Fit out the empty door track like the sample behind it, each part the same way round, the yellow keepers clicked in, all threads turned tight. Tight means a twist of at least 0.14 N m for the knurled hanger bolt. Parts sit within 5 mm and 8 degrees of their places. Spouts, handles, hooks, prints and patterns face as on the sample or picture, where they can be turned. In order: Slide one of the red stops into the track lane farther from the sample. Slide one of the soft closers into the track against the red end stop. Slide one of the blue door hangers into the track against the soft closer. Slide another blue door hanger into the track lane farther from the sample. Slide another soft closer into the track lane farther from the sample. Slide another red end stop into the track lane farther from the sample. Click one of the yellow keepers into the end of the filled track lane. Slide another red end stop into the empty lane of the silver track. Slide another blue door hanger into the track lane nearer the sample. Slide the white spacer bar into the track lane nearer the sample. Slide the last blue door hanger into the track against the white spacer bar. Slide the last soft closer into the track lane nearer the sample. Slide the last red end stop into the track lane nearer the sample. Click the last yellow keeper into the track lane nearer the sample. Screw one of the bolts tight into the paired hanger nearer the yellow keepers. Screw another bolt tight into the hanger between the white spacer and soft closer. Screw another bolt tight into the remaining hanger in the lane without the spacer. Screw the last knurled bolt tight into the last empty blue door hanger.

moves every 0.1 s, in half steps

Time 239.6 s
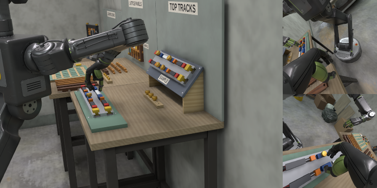C517 R444608652501600505416498554033t515523624i524571625m507571625r490540566l478539559e492540573 L360615725499600499479501598030t515476624i524431625m506430625r490460566l479461560e298560711

R598496492512514498500e502524437
R600500494512514498500e501528441
R600498494510516496500e498524452
R598498494510516496500e498520460
R598498494512514496500e497518466
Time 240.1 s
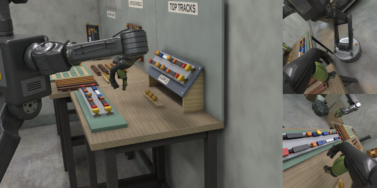C517 R472608651504599515424493565033t515523624i524571625m507571625r490540566l478539560e492547558 L361615725499600499479501598030t515476624i524431625m506430625r490460566l479461560e298560712

R598500494509514494500e497512478
R598500494509514494500e497512484
R598500494511514494500
R596508495509514494500
R586524496509514494500
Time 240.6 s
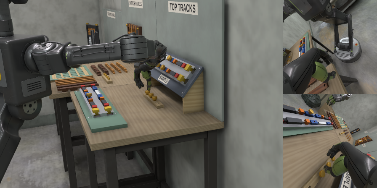C517 R500610650511597523433490574033t515523624i524571625m507571625r490540566l478539560e491551553 L361615725499600499479501598030t515476624i524431625m506430625r490460566l479461560e298560712

R568534497509514494500
R542528497506510497500
R516514497504504497500
R502502500
hold
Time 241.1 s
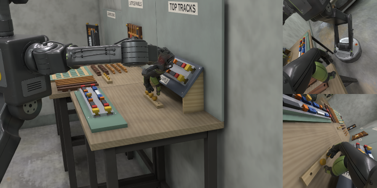C517 R508615650514595527437488577033t515523624i524571625m507571625r490540566l478539560e492554553 L361615725499600499479501598030t515476624i524431625m506430625r490460566l479461560e298560711

hold
hold
hold
R498498498
R496498499
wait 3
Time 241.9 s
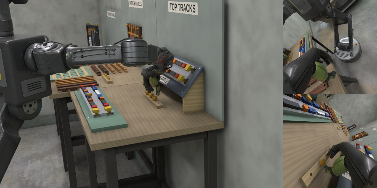C517 R508615650514595527437488577033t515523624i524571625m507571625r490540566l478539560e492554553 L361615725499600499479501598030t515476624i524431625m506430625r490460566l479461560e298560712

R498518500
R498536498
R500532498e501504508
R500516498
R498504498
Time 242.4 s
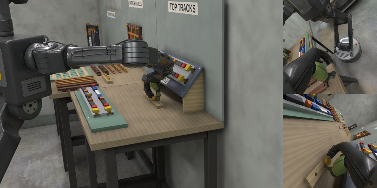C517 R508622651514595527437488577033t515523624i524571625m507571625r490540566l478539560e492555555 L361615725499600499479501598030t515476624i524431625m506430625r490460566l479461560e298560712

R498500498
hold
Rt500505500i500495500m500495500
hold
Rt500505500i500495500m500495500
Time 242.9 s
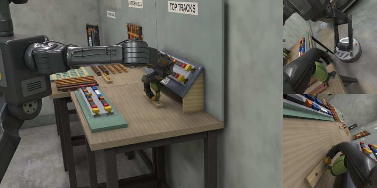C517 R508622650514595527437488577026t515526624i524567625m507567625r490540566l478539560e492555555 L361615725499600499479501598030t515476624i524431625m506430625r490460566l479461560e298560712

Rt500505500i500495500m500495500
Rt501505499i499498500m500497499
Rt502523492i498490497m499489495r500500498l501500498
Rt504536483i497483493m499483491r500500497
R498494498t504535483i498483493m499483491r500500497l501500497
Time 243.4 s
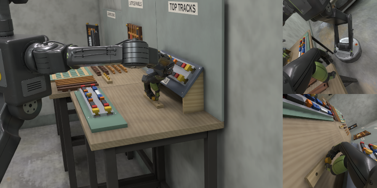C517 R508622650514595527437488577016t515532623i523563625m506563624r490540564l479539558e492555555 L361615725499600499479501598030t515476624i524431625m506430625r490460566l479461560e298560712

R498488500t503528488i498485495m499485494r500500497
R498480500t502526489i498486495m499486494r500500497l501500498
R498472500t502524491i498487496m500487495r500500497l500500498
R496466499500498500500r500500497l500500498
R492460499500492500500t501518494i499490497m500490496l500500498
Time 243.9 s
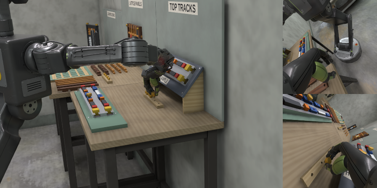C517 R508616650514595527436488576017t515532624i524563625m507563625r490540560l479540554e492554554 L361615725499600499479501598030t515476624i524431625m506430625r490460566l479461560e298560712

R480458499500480500500t500517494i498491497r500501497l500501498
R464462502500468500500i498492498m499491497l500501498
R446478505500462500500l500501498
R430492505500462500500t501519494i499491497m500490496r499501499e503490520
R422498506500462500500i499490496m500489495l500501499
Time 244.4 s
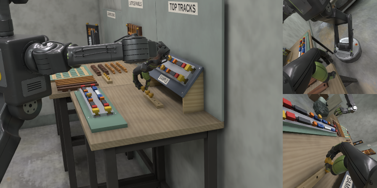C517 R494610652505595530416488553017t515531624i524563625m506564625r490541557l478541551e492552557 L361615725499600499479501598030t515476624i524431625m506430625r490460566l479461560e298560712

R422496506500462500500r499501499
R422498504498462500500t501513496i499494498m500493497r500501499
R422498504500464500500t501515495r500502499
R420498507500462502500t501517494i498493498m500492497
R422498506500462502500t501518494m500491497e503490544
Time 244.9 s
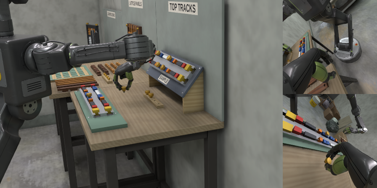C517 R472610654494595530403488519017t515531624i524563625m506563625r490543556l478542551e493552564 L361615725499600499479501598030t515476624i524431625m506430625r490460566l479461560e298560712

R422498506500462500500t501520493i498491497
R422498506500462500500m499490496
R422498506500462500500
R426498506500464500500
R438502504500464500500
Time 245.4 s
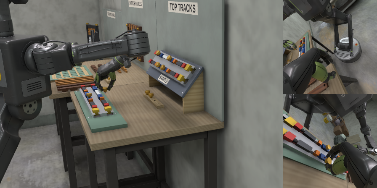C517 R450610656485595526402489483017t514531624i523563625m506563625r490543556l478542551e494550578 L360615725499600499479501598030t515476624i524431625m506430625r490460566l479461560e298561711

R456506503500464502500e494502554
R476506502500476502500e494496539
R490504500500488500500e497498519
R498500498500494500500
hold
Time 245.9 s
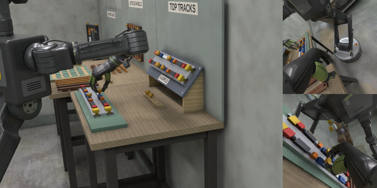C517 R446612656480595522406488467017t514531624i523563625m506563625r490543556l478542551e492550586 L360615725499600499479501598030t515476624i524431625m506430625r490460566l479461560e298560711

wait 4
R501498496
hold
hold
hold
R500502500495500497500
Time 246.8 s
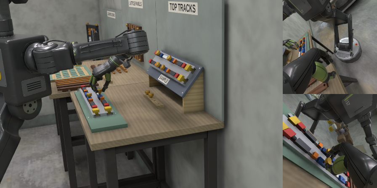C517 R446612656480595522406488468017t514531624i523563625m506563625r490543556l478542551e493551586 L360615725499600499479501598030t515476624i524431625m506430625r490460566l479461560e298560711

R500504500491500495500
R500506500491500497500
R500506498
R499504496
R499502496502504500500
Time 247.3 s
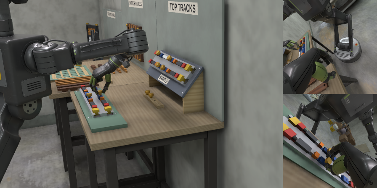C517 R446613656482597518406488468017t514531624i523563625m506563625r490543556l478542551e492551589 L360615725499600499479501598030t515476624i524431625m506430625r490460566l479461560e298560711

R499502496500516500500
R499500496500530500500t502522492i499490497m500489495
R497500496500538500500t503525490i499488496m500487494
R497500496500540500500t503528489i498487496m500485494e504492463
R497500496500538500500t503525491i498489497m500487495
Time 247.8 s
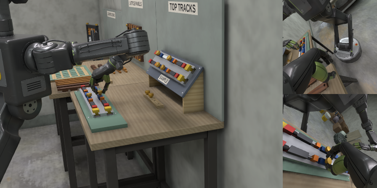C517 R446613656488597522401489498016t513531624i524562625m506563625r490543556l478542551e493550580 L360615725499600499479501598030t515476624i524431625m506430625r490460566l479461560e298560711

R497500496500538500500t504527489i498488496m500486494
R498500498500538500500t503522492i498491497m500489495
R500502498500538500500t504521493i498492497m499490496e499486470
R499502496502538500500t504519494i498493498
R498500498502538500500t504517495m499491497
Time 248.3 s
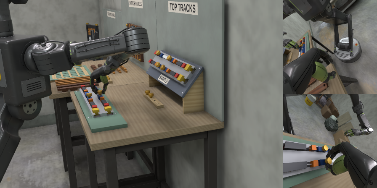C517 R446614656497597525407489534017t513531624i524562625m506563625r490543556l478542551e493547571 L360615725499600499479501598030t515476624i524431625m506430625r490460566l479461560e298561712

R498500498500538500500i499493498
R498500498500536500500t503517495
R500494498500522500500e498490488
R500488498500508500500
Rt502511497i499496499m500494498
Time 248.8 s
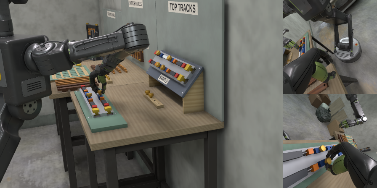C517 R446613656502597525416489553017t514531624i524563625m506563625r490543556l478542551e493544567 L361615725499600499479501598030t515476624i524431625m506430625r490460566l479461560e298561712

R500492498t502512496i499495498m500493497
Rt502513496
Ri499494498
R500494498498500500500t501511497i499495499m500494498
R500498500486496502500t500504499i500498500m500498499
R501502504474492502500t500499500i500501500m500501500
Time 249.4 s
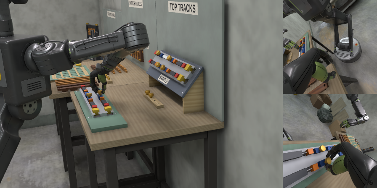C517 R446613656501598518415491551019t514530624i524563625m506564625r490543556l478542551e493543569 L360615725499600499479501598030t515476624i524431625m506430625r490460566l479461560e298560712

R501502504468488501500t500497500i500503500m500503500
R501500504470484501500t500495500i500505500m500505500
R498498500482464499500t500496500
R498498498494440499500r500499502l500499501
R500500498498418498500r500498506l500499503e491520570
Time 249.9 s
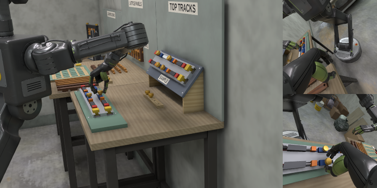C517 R446613656500600500402500518029t514525624i524568625m506569625r490543557l478541552e492544585 L360615725499600499479501598030t515476624i524431625m506430625r490460566l479461560e298560712

R501500496500406500500t501499500i500501500r500499504l501497504e483514584
R500498498500402500500r500499506l501499505
R500498498500400500500r500499505e471506584
R500500498500398500500r500498503l500500503
R499500496500400498500r500500502e463498573
